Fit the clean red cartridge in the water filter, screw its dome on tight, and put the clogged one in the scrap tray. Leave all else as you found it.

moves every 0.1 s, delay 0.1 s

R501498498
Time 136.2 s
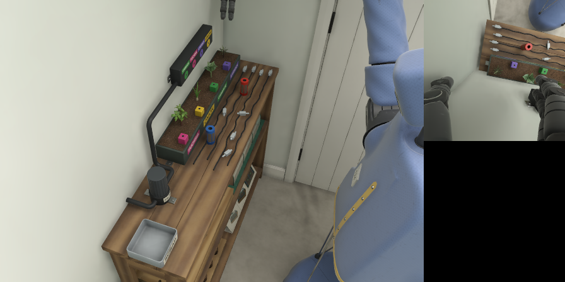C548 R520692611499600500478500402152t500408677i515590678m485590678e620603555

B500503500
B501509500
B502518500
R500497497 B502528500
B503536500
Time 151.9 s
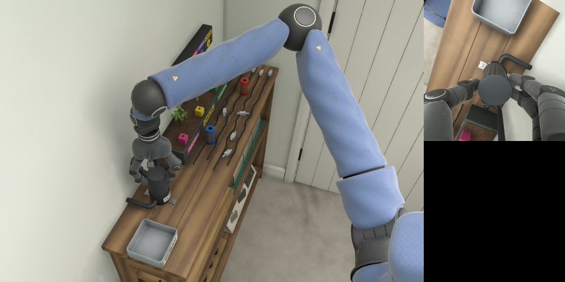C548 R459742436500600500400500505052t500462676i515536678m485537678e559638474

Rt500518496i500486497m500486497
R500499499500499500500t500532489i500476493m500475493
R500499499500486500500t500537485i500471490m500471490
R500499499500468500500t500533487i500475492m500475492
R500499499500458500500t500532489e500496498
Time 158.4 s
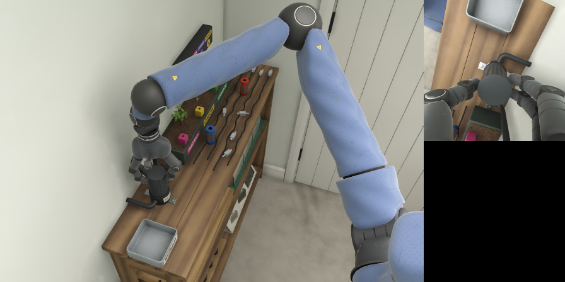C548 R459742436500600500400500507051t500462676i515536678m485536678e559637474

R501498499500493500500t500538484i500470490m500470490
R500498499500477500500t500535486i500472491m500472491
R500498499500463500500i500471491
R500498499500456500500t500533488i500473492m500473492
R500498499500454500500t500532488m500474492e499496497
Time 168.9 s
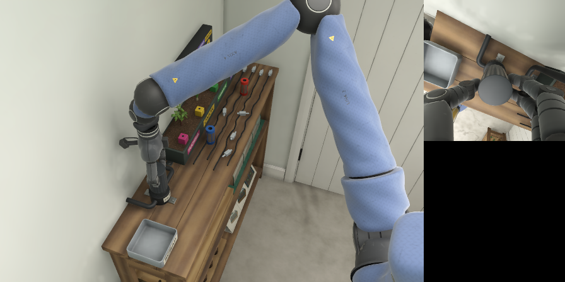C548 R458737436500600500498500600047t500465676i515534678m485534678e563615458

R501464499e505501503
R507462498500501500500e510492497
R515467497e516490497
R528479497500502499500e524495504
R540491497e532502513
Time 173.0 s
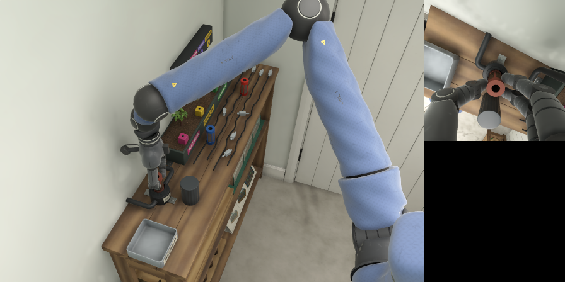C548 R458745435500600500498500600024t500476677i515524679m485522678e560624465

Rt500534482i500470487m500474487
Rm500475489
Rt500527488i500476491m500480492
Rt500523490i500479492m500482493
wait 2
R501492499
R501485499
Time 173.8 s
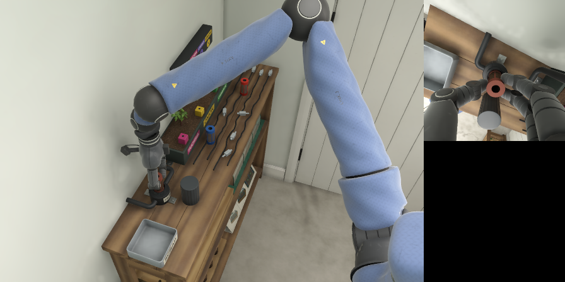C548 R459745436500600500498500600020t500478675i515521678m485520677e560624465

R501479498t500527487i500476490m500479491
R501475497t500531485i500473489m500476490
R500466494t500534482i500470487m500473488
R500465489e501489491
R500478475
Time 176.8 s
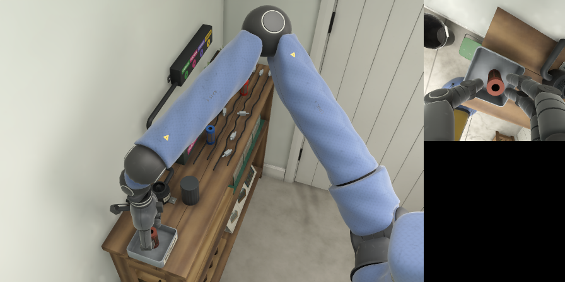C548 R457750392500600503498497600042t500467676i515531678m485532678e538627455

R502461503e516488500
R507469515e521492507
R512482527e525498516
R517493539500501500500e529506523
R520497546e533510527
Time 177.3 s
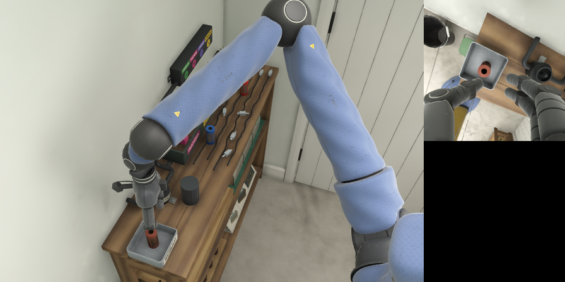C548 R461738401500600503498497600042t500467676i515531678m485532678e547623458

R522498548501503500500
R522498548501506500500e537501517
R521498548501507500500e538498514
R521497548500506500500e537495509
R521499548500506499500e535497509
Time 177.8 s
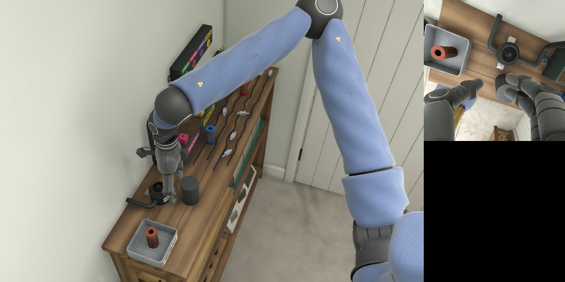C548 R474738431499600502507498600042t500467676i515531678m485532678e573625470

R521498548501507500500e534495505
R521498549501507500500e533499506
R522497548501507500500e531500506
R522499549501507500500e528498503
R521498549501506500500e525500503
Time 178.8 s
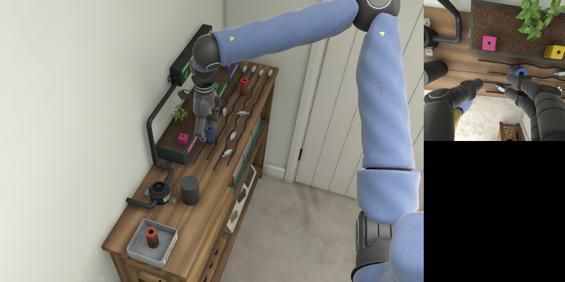C548 R498738486499600500532500595042t500467676i515531678m485532678e606624474

R521497549501506499500
R521497548501506500500
R521498548501507500500
R522498549501507500500
R520498549502506500500
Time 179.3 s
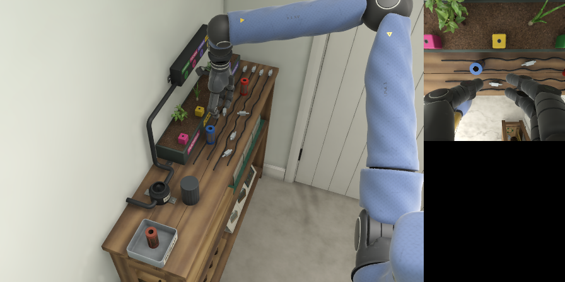C548 R509738511499600500543500590042t500467676i515531678m485532678e611624474

R520498548502506499500e496500501
R521498548501507499500e489494497
R520497548501507500500e489498499
R521497549501506500500e490507505
R522498549501506500500
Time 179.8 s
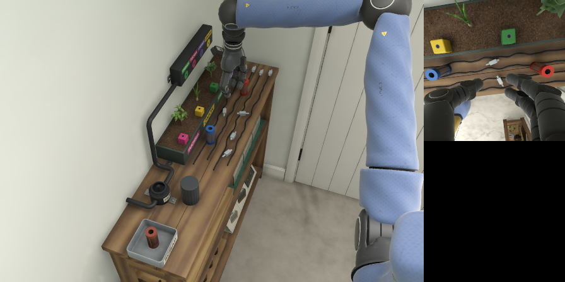C548 R522737542500600500555500584042t500467676i515531678m485532678e610624474

R521499548501507500500
R519499547501507500500
R518501543501507500500
R514507531501506500500
R509513517501506499500
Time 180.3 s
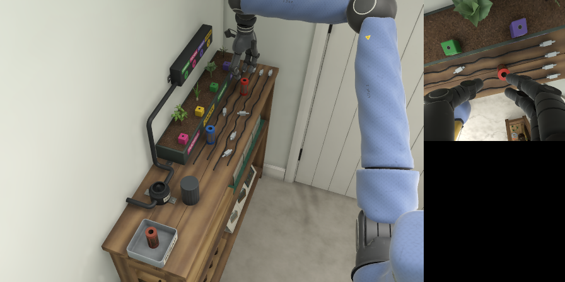C548 R533739566499600499565501576042t500467676i515531678m485532678e603630478

R504510506501504499500
hold
hold
hold
hold
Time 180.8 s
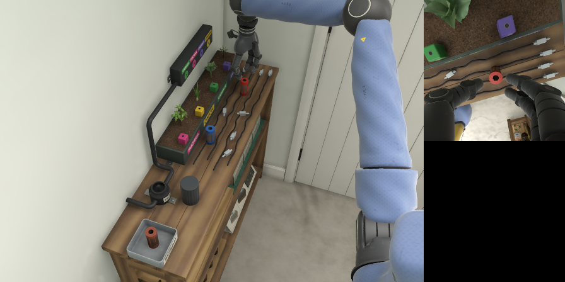C548 R534742567500600500567500574042t500467676i515531678m485532678e603632479

R501508499
R502517499
R502523499e504520512
R502524499t500504500i500495500m500496500
R501522499t500511500i500488500m500489500
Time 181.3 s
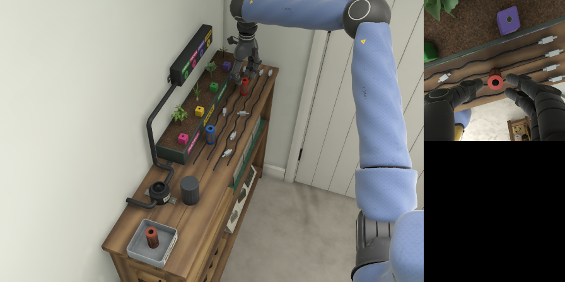C548 R534752568500600500568500574040t500468676i515530678m485531678e605637483

R500517498t500511500i500488500m500489500
R501508498t500510500i500494499m500490500
R501501498t500500501m500501500
Rt500513495i500489496m500491497
Rt500527486i500478491m500479491
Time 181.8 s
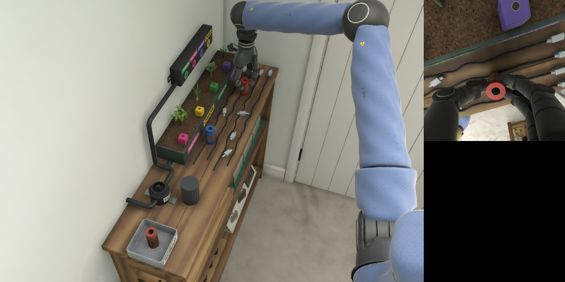C548 R534757568500600500568500574023t500477677i515521678m485523678e605640484

Rt500537479i500470487m500471487
Rt500535481m500471487
Ri500470487m500470487
hold
R501498499i500471487
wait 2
R501487499
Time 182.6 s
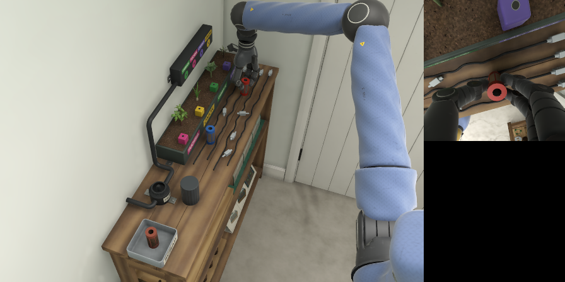C548 R534757568500600500567500574019t500479675i515520677m485522678e605640485

R501475499
R500460498
R500452497
R497453490
R493461480
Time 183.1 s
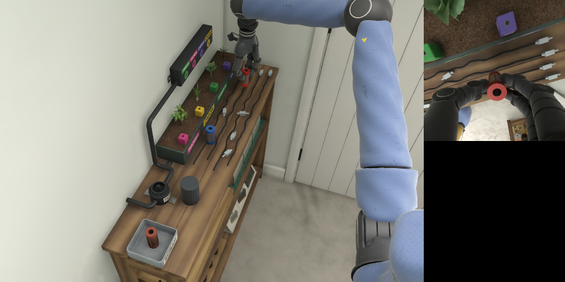C548 R534740567500600500567500574019t500479675i515520677m485522678e603629478

R488475466500498500500e499479484
R484488455500496500500
R482495449500494500500
R481498448500493500500
R482499448500493500500
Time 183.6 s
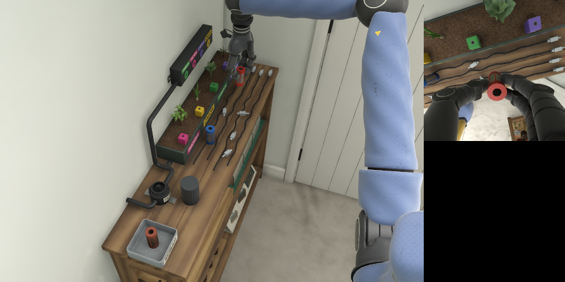C548 R525731546500600501562499578019t500479675i515520677m485522678e608618470

R481499448500492500500e507501501
R481499448499492500500e505504504
R481499448499492500500e500501501
R481498448500492500500
R481498447500492500500
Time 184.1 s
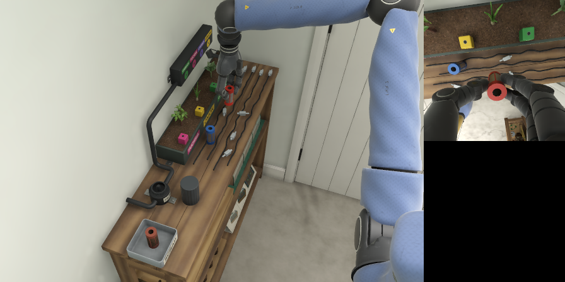C548 R513731518501600503550498587019t500479675i515520677m485522678e611616467

R481498448499492500500
R480499448499493500500
R480499448499493500500
R480499449499492500500
R479499449499492500500e483500499
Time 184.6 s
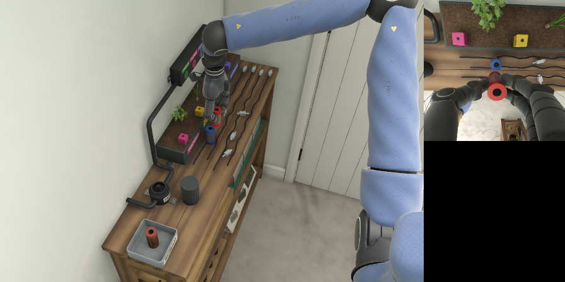C548 R502731489501600503536497593019t500479675i515520677m485522678e605611463

R478499449499492500500e481504503
R476499450500492500500e478510508
R474498451500492500500e474511509
R471499453499492500500e469506502
R468499455499492500500e464508502
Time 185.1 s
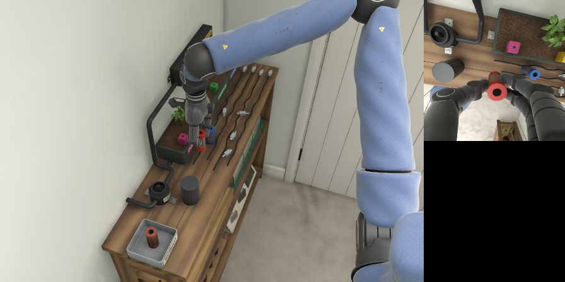C548 R488731462501600504521495598019t500479675i515520677m485522678e591612463

R464498458499493500500m500469486e460506498
R461499462499493500500e457507496
R458499464500492500500e454509495
R458500468500492500500e455507491
R467506475500492500500e463514498
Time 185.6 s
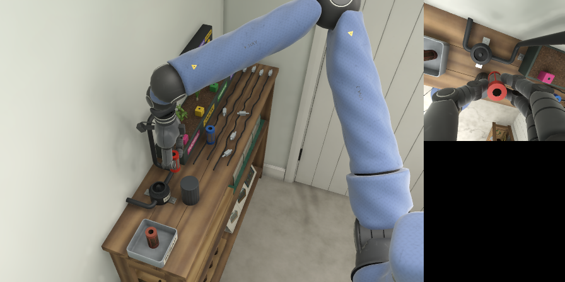C548 R469731443502600505508495600019t500479675i515520677m485522677e571614460

R478512483500493501500e473518505
R489517493499495501500e484516507
R497517497
R501511498
hold
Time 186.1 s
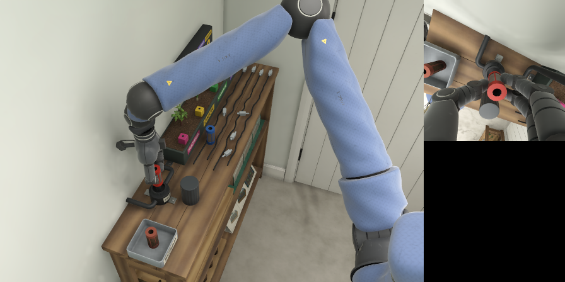C548 R457739435502600505498495600019t500479675i515520677m485522677e558620460

R501498499
hold
hold
R501501499
R502503499
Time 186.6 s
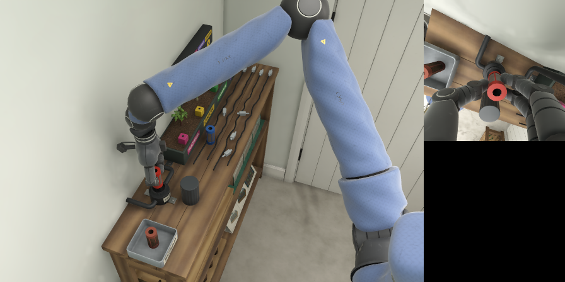C548 R457740435501600505498495600019t500479675i515520677m485522677e558620460

R502504499
R501505499
R500507499
R500508499
R501509499
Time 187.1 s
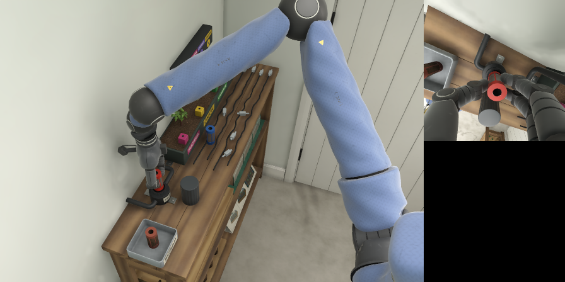C548 R458743435501600505498495600019t500480675i515520677m485522677e557621461

R501512499
R501513499
R502512500
R502509500
R501508499m500471488
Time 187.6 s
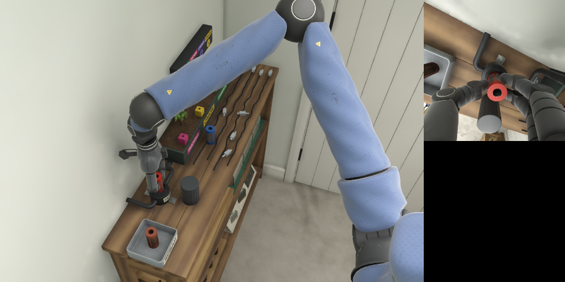C548 R458747435501600505498495600019t500480675i515520677m485522677e555623462

R501508499
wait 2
R501503500
R501499500
R501498500e500504503
R501497499e500504503
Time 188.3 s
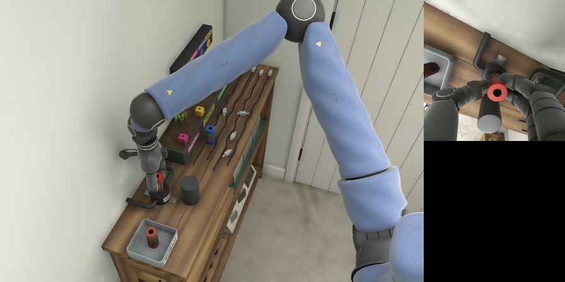C548 R458747435501600505498495600019t500480675i515520677m485523677e556623462

Re499502502
R501497499
hold
hold
R501498499t500526487i500478491m500477491
R501499499t500509497i500492498m500492498
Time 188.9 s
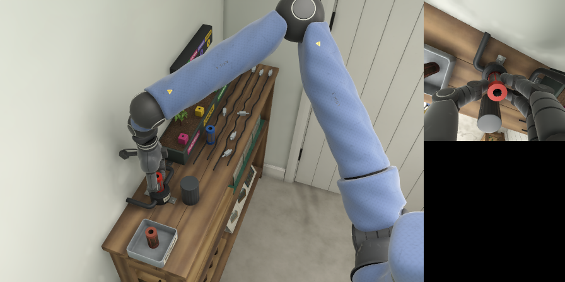C548 R458747435501600505498495600021t500479675i515521678m485523678e556623462

Rt500499500i500501500m500501500
Rt500498500i500502500m500502500
Rt500498500i500503500m500503500
Rt500497500i500504500m500503500
Rt500486501i500514500m500512500
Rt500477501i500523500m500519500
Rt500482501i500518500m500515500
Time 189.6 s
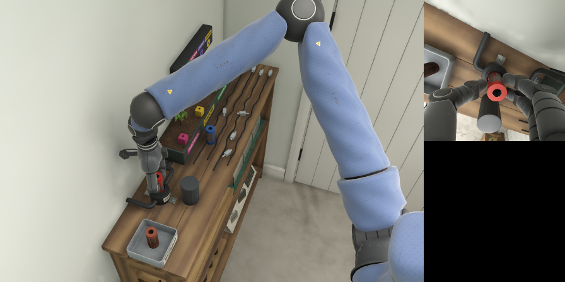C548 R458747435501600505498495600033t500472676i515527678m485529678e556623462

R500496499i500509500
R500488499
R501479499
R503471498
R509471498500501500500e514494501
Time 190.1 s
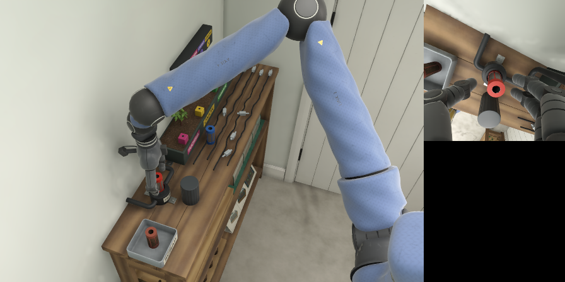C548 R458741435501600505498495600067t500454677i515544678m485544678e559619460

R519478499499502500500
R530488500498502500500
R539494499499502500500
R543500498499502500500
R538507498499502500500e529515521
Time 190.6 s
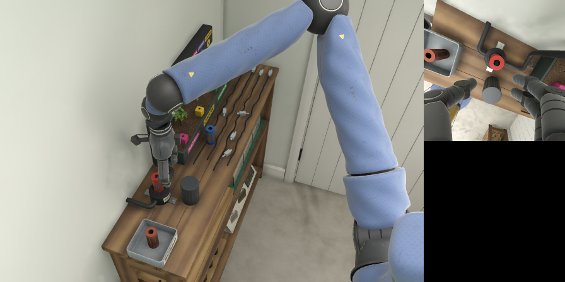C548 R470733435500600503501497600067t500454677i515544678m485544678e572619465

R528514498499502500500
R515517499498502499500
R506514499
R503507498
hold
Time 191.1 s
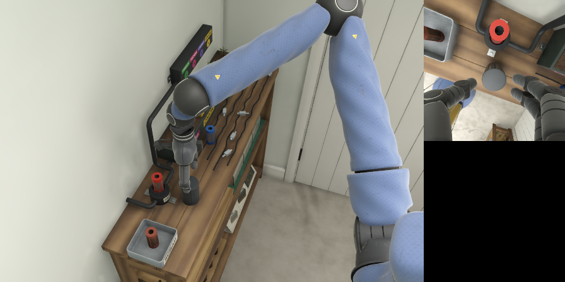C548 R483741435500600500504500600067t500454677i515544678m485544678e581626473

hold
hold
R501506499
R502514498
R502518499
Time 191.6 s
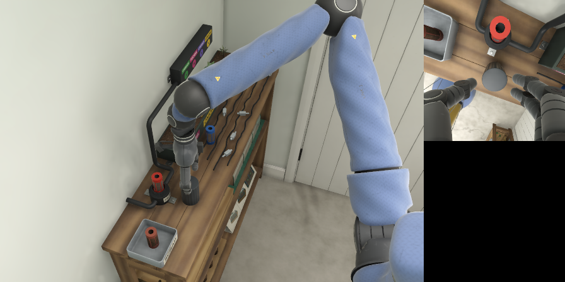C548 R483743434501600500504500600067t500454677i515544678m485544678e580627474

R501518499500500501500t500504500i500496500m500496500
R501517499t500511500i500489500m500489500
R501515499t500510498i500493499m500493499
R501508499t500502500i500498500m500498500
Rt500504500i500497500m500497500
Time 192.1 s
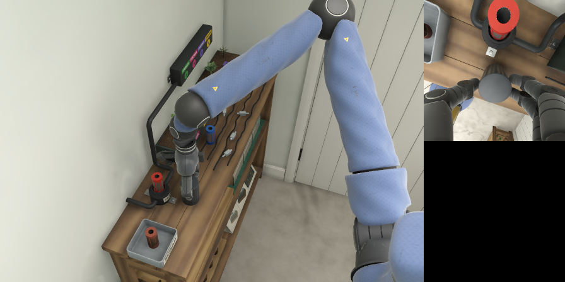C548 R484753434500600500504500600051t500463676i515537678m485537678e578631476

Rt500519495i500485497m500485497
Rt500534488i500474493m500474493
Rt500538484i500470490m500470490
Rt500534486i500471491m500472491
Rt500533488
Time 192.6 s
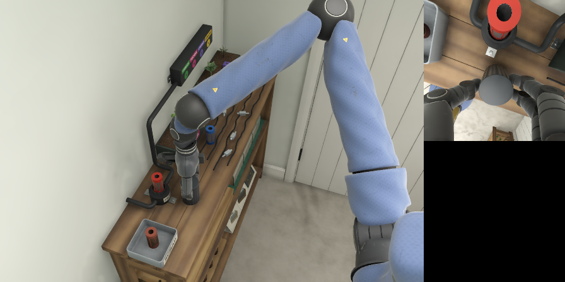C548 R484753434500600500504500600047t500466675i515536678m485535678e578631476

Rt500531489i500473492m500474492
Rt500530489
Rt500529490i500474493m500475493
R500497498i500475493m500476493e500505504
R500489498t500528490
R501478499
R501465499
R501456499501499500500
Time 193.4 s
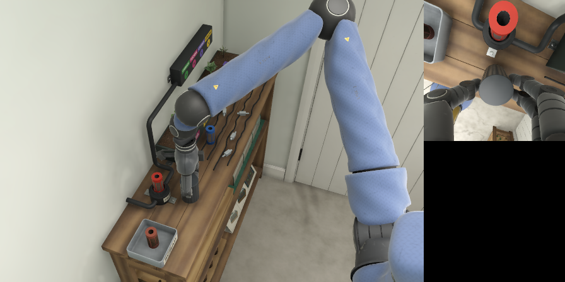C548 R483747434500600500504500600047t500466675i515536678m485535678e581628474

R500452499501498500500e511483489
R497452499500498500500e508483488
R487458499500498500500e497482485
R476466499e484482482
R464480500501499499500e470486480
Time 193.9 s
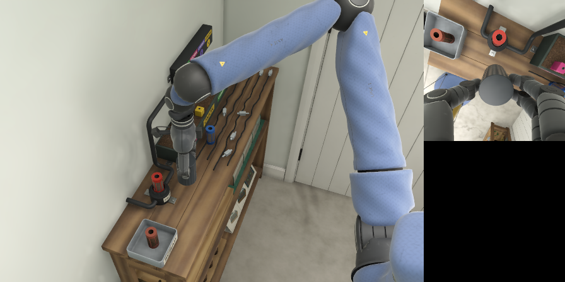C548 R481725434499600500501500600047t500466675i515536678m485535678e585619468

R456492501501498500500e461492481
R459500500501498500500e463498485
R468506500501498501500
R482518500
R494527500
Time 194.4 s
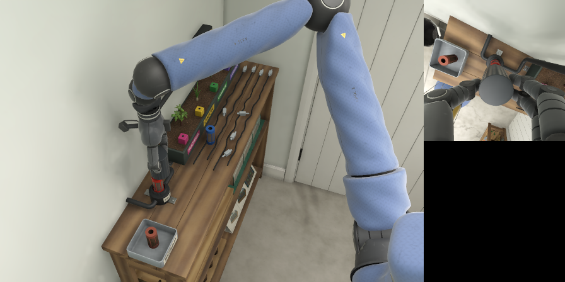C548 R459722435500600501498499600047t500466675i515536678m485535678e565615459

R500532499
R501530499
R501523498
R502514498e496512509
R501505499
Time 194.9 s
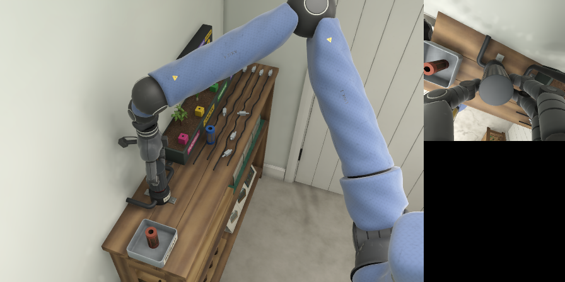C548 R458737436500600502498498600047t500466675i515536678m485535678e561620462

hold
R501498499
hold
hold
R501500498
R501501498
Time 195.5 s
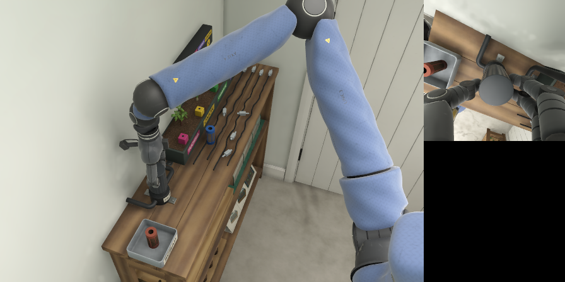C548 R458739436499600502498498600047t500466675i515536678m485535678e561622463

R501502499
R501503499
R501503499
R501502499
R501501499
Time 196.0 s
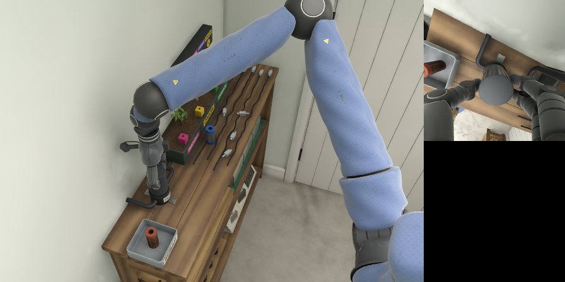C548 R459741435499600502498498600047t500466675i515536678m485535678e561622464

hold
hold
R501501499499506500500
R500500499498514499500
R500500499499523499500
R500500499500530500500e497514510
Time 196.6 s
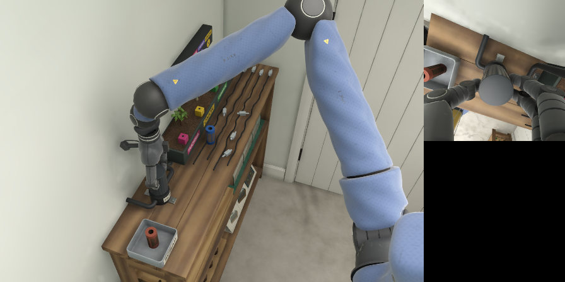C548 R458741436500600500508500600047t500466676i515535678m485535678e561623464

R500500499500538500500e497521516
R500500500500545500500
R499500500500547501500e498515510
R499500500500548501500
R500500500500548500500e497513508
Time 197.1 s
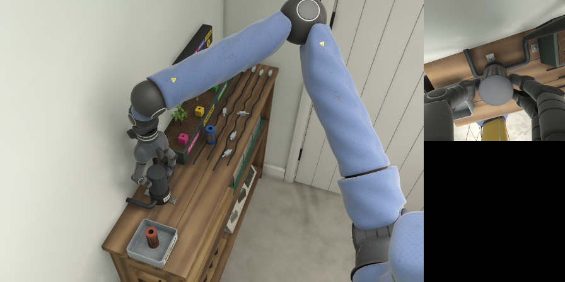C548 R458741436500600500573500569047t500466675i515535678m485535678e559630469

R500500500500547500500
R500499500501547500500e498512508
R500499500501548501500
R500500500501547501500
R501499500500547500500e498511506
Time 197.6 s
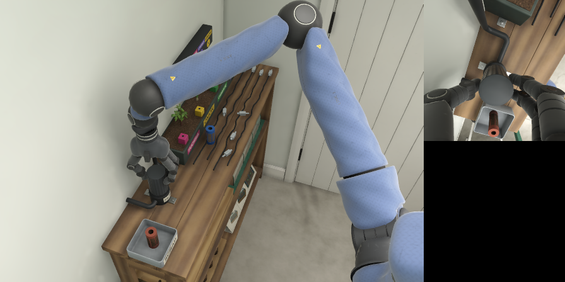C548 R458741436500600500597500476047t500466676i515535678m485535678e559635472

R501499500500547500500
R501500500501547501500e499511506
R501499500501547501500
R501499500501546500500
R501500500501545500500t500529491i500474493m500475493
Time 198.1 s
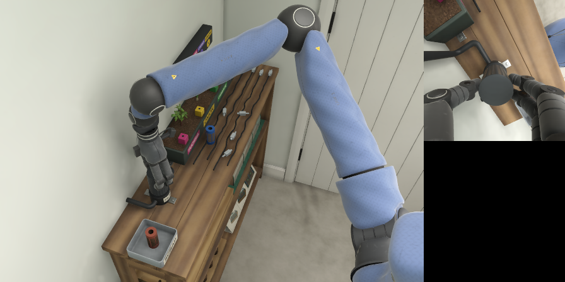C548 R458742437500600500549500413047t500466676i515535678m485535678e559639475

R501499500501544500500
R502499499501543500500e500499500
R502500499501543500500e501492496
R502500499501543500500t500528491i500476493m500477494
R502500499501545500500t500527491i500477493m500478494
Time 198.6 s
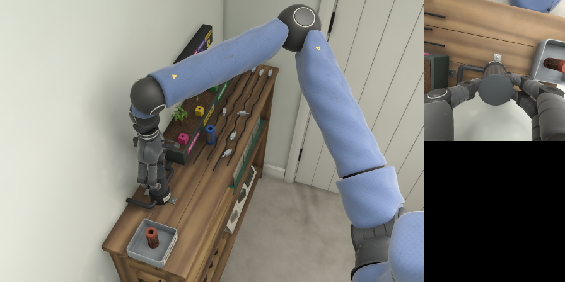C548 R458742437500600500460500408047t500465676i515535678m485534678e559637474

R502500499501546500500
R502500499501545500500t500526492i500478494
R502500498501544500500m500479494e499498498
R501500498501542500500t500515496i500487497m500488497e500488492
R501500498500540500500t500501500i500499500m500499500e502477485
